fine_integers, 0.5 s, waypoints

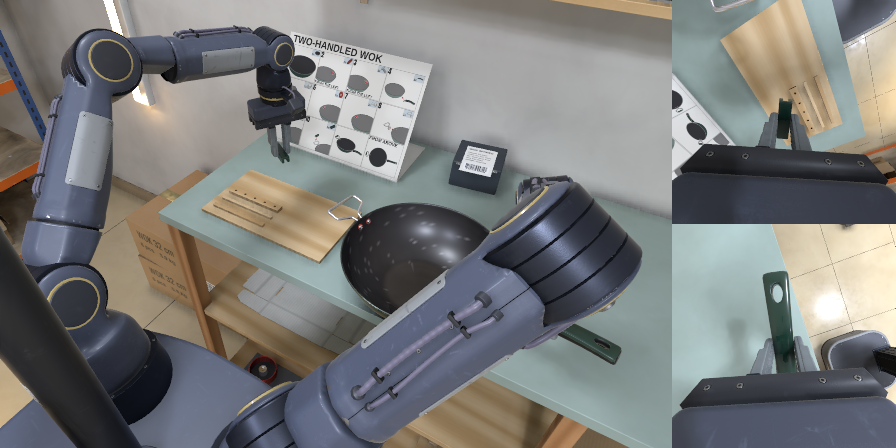R 477 -425 117, -10 -36 -93, -97 25 1, 28. L 600 203 172, 0 0 -100, -84 54 0, 17. Base. Camera -97 -351 746, 64 38 -67, 51 -86 0
47711,-42477,11660,17251,-22306,3256,2850,60012,20324,17158,-15104,27511,0,1716,0,0,0

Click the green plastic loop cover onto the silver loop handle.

54667,-44275,11613,19618,-20585,3824,36,57540,12559,17499,-9322,30017,-74,17,-32,-72,0
